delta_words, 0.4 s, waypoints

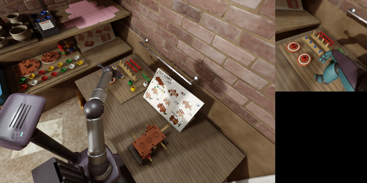R -206 937 814, -23 97 5, 55 9 83, 47, tips 15 16 124, 23 78 126, 6 78 125, -10 40 66, -21 39 59. Base. Camera 1865, 0 81 59, 100 1 0

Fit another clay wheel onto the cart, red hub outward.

R left 47 down 38 away 74 tipnear 1 ccw 8 tipright 11 close 1t500500500i500500500m500501500r500500500l500500500 B500500500
